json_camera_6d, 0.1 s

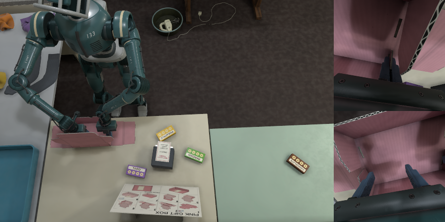R -510 142 1540, 10 38 92, 99 -6 -8, 76. L -344 160 1558, 7 75 66, 100 -5 -4, 2. Base. Camera 1512, -5 -37 -93
{"right": {"position": [-0.510, 0.142, 1.540], "rotation": [-0.023, -0.922, 0.387, 0.995, -0.059, -0.082], "gripper": 0.076}, "left": {"position": [-0.344, 0.160, 1.558], "rotation": [-0.001, -0.661, 0.751, 0.998, -0.052, -0.044], "gripper": 0.002}, "base": [0.000, 0.000, 0.000]}

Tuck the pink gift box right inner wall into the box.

{"right": {"position": [-0.539, 0.128, 1.510], "rotation": [-0.018, -0.915, 0.404, 0.986, -0.084, -0.146], "gripper": 0.040}, "left": {"position": [-0.341, 0.162, 1.569], "rotation": [0.001, -0.684, 0.730, 0.997, -0.055, -0.053], "gripper": 0.000}, "base": [0.000, 0.000, 0.000]}
